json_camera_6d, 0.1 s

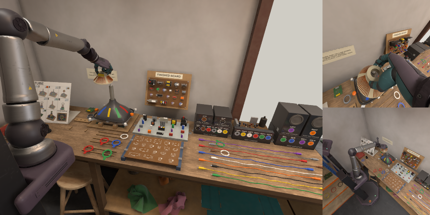R -377 -226 1095, -29 58 76, 86 -19 47, 44, tips 15 17 124, 24 76 125, 6 76 125, -10 43 56, -22 41 51. Base. Camera 708, 3 -89 -46
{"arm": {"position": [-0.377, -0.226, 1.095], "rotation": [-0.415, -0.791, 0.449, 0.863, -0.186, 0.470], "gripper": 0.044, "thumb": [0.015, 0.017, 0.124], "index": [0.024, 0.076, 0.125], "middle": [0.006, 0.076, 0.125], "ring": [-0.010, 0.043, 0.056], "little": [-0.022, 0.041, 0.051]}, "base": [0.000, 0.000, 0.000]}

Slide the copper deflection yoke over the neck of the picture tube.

{"arm": {"position": [-0.349, -0.229, 1.127], "rotation": [-0.347, -0.798, 0.492, 0.911, -0.163, 0.378], "gripper": 0.029, "thumb": [0.017, 0.040, 0.119], "index": [0.022, 0.064, 0.123], "middle": [0.006, 0.065, 0.122], "ring": [-0.010, 0.042, 0.056], "little": [-0.021, 0.041, 0.051]}, "base": [0.000, 0.000, 0.000]}
